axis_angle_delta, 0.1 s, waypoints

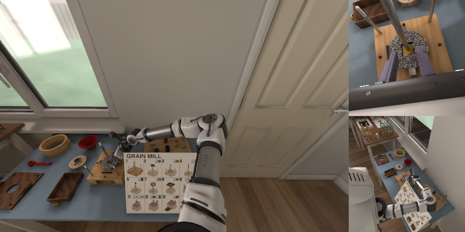R 597 430 133, -11 70 -71, 98 17 1, 34. Base. Camera 256 16 720, 79 15 -60, 18 -98 0

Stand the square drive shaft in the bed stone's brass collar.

position: 3.0 -5.1 3.5; rotation: -0.97 -0.11 0.23 4.9; gripper: 3.8
base: 0.1 0.0 0.0
